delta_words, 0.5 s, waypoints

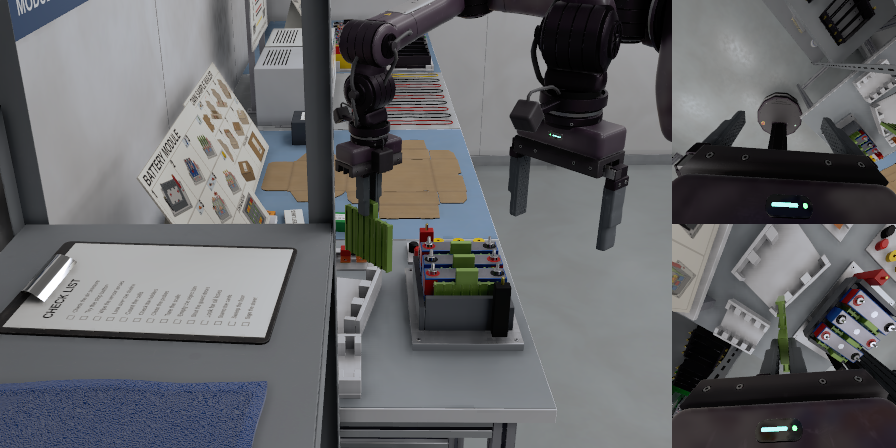R 47 571 1291, -1 100 0, 79 1 62, 12. L 248 391 836, 0 100 0, -62 0 78, 110. Base. Camera 829, -1 42 91, 100 2 0

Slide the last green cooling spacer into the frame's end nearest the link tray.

R right 119 down 1 away 102 ccw 32 close 5 L near 1 B500500500
